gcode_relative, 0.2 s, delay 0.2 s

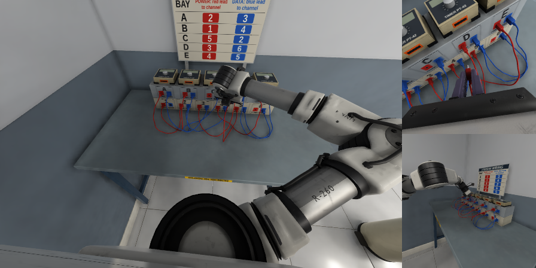R 780 -86 163, 60 -23 -77, -36 -93 1, 12. Base. Head 5 50. Camera 247 7 544, 64 6 -76, 9 -100 0

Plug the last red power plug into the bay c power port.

G91 G1 X14.5 Y31.9 Z-14.1 A0.4 B-0.1 C6.9 S0.0
